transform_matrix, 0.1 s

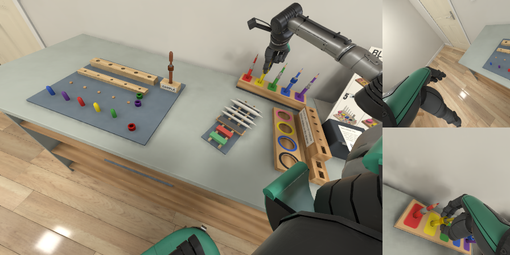R 497 -677 914, -12 -5 -99, 41 -91 0, 14, tips 13 33 124, 24 60 125, 7 63 126, -10 40 61, -21 39 55. L 485 287 1289, 0 0 -100, -95 -30 0, 96, tips 15 12 123, 21 -106 124, 4 -106 125, -13 -107 122, -28 -104 102. Base. Head -32 39. Camera 166 -46 1208, 50 -42 -76, -52 -84 12
right matrix: 0.906 0.405 -0.120 0.497 0.402 -0.914 -0.052 -0.677 -0.131 -0.001 -0.991 0.914; gripper: 0.014; thumb: 0.013 0.033 0.124; index: 0.024 0.060 0.125; middle: 0.007 0.063 0.126; ring: -0.010 0.040 0.061; little: -0.021 0.039 0.055
left matrix: 0.300 -0.954 0.001 0.485 -0.954 -0.300 0.001 0.287 -0.001 -0.001 -1.000 1.289; gripper: 0.096; thumb: 0.015 0.012 0.123; index: 0.021 -0.106 0.124; middle: 0.004 -0.106 0.125; ring: -0.013 -0.107 0.122; little: -0.028 -0.104 0.102
base: 0.000 0.000 0.000
head: -0.566 0.683

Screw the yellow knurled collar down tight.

right matrix: 0.957 0.257 -0.132 0.496 0.254 -0.966 -0.040 -0.678 -0.138 0.004 -0.990 0.916; gripper: 0.000; thumb: 0.018 0.049 0.119; index: 0.023 0.054 0.123; middle: 0.006 0.052 0.122; ring: -0.010 0.040 0.059; little: -0.021 0.039 0.054
head: -0.566 0.681
